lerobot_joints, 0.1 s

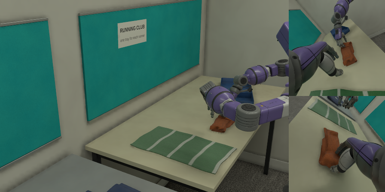R joints 120 41 -102 97 101 -43 -23, 532 -57 38, 0 0 -100, 31 95 0, 49, tips 15 14 124, 21 79 126, 4 79 125, -13 78 122. L joints 110 71 -73 106 118 -57 -42, 499 207 148, 7 -18 -98, -36 91 -19, 45, tips 15 -17 124, 21 -76 126, 4 -77 125, -12 -77 122. Torso joints 346. Base. Camera -242 1672 823, 60 -72 -34, -77 -64 -2
{"right_j1.pos": 120.5, "right_j2.pos": 41.5, "right_j3.pos": -101.5, "right_j4.pos": 97.3, "right_j5.pos": 100.5, "right_j6.pos": -42.5, "right_j7.pos": -22.5, "right_grip.pos": 51, "right_thumb_x.pos": 15.1, "right_thumb_y.pos": 14.4, "right_thumb_z.pos": 124.4, "right_index_x.pos": 21.0, "right_index_y.pos": 78.8, "right_index_z.pos": 125.5, "right_middle_x.pos": 4.0, "right_middle_y.pos": 78.7, "right_middle_z.pos": 125.4, "right_ring_x.pos": -12.9, "right_ring_y.pos": 78.4, "right_ring_z.pos": 121.8, "left_j1.pos": 109.7, "left_j2.pos": 70.9, "left_j3.pos": -73.1, "left_j4.pos": 105.6, "left_j5.pos": 117.7, "left_j6.pos": -57.3, "left_j7.pos": -42.4, "left_grip.pos": 46, "left_thumb_x.pos": 15.2, "left_thumb_y.pos": -16.9, "left_thumb_z.pos": 124.5, "left_index_x.pos": 20.8, "left_index_y.pos": -76.2, "left_index_z.pos": 125.6, "left_middle_x.pos": 3.9, "left_middle_y.pos": -76.7, "left_middle_z.pos": 125.4, "left_ring_x.pos": -12.5, "left_ring_y.pos": -76.8, "left_ring_z.pos": 121.6, "t1.pos": 346.0, "forward.pos": 0.0, "left.pos": 0.0, "turn_left.pos": 0.0}

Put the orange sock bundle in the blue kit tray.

{"right_j1.pos": 121.8, "right_j2.pos": 41.6, "right_j3.pos": -99.7, "right_j4.pos": 97.5, "right_j5.pos": 102.8, "right_j6.pos": -45.2, "right_j7.pos": -23.6, "right_grip.pos": 51, "right_thumb_x.pos": 15.1, "right_thumb_y.pos": 15.0, "right_thumb_z.pos": 124.7, "right_index_x.pos": 20.9, "right_index_y.pos": 78.3, "right_index_z.pos": 125.1, "right_middle_x.pos": 4.5, "right_middle_y.pos": 78.7, "right_middle_z.pos": 125.0, "right_ring_x.pos": -12.9, "right_ring_y.pos": 78.5, "right_ring_z.pos": 121.7, "left_j1.pos": 109.7, "left_j2.pos": 71.0, "left_j3.pos": -73.1, "left_j4.pos": 105.5, "left_j5.pos": 117.8, "left_j6.pos": -57.3, "left_j7.pos": -42.4, "left_grip.pos": 46, "left_thumb_x.pos": 15.2, "left_thumb_y.pos": -17.1, "left_thumb_z.pos": 124.5, "left_index_x.pos": 20.9, "left_index_y.pos": -76.7, "left_index_z.pos": 125.8, "left_middle_x.pos": 3.8, "left_middle_y.pos": -76.9, "left_middle_z.pos": 125.4, "left_ring_x.pos": -12.3, "left_ring_y.pos": -77.3, "left_ring_z.pos": 121.8, "t1.pos": 346.1, "forward.pos": 0.0, "left.pos": 0.0, "turn_left.pos": 0.0}
